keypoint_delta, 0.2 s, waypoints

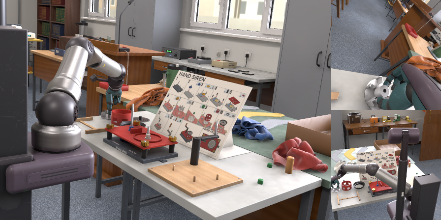R -233 466 1867, 0 100 0, -22 0 98, 17, tips 15 24 124, 15 67 126, 6 43 74, -10 41 66, -21 39 59. Base. Camera 489, 2 23 97, 100 -8 0

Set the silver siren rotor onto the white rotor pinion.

R500500500499500506501500495t500504500i500494500m500500500l500500500 B500500500
